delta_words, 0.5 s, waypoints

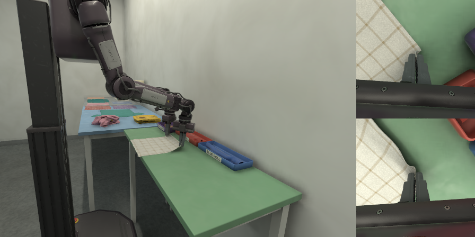R 31 336 929, -9 100 -4, 96 7 -26, 2. L -58 335 1123, -8 100 -3, 36 6 93, 2. Base. Camera 365, 1 21 98, 100 -3 0

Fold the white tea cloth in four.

R right 37 down 3 away 17 cw 2 tipright 1 close 1 L right 37 down 3 away 18 tipright 1 close 2 B500500500
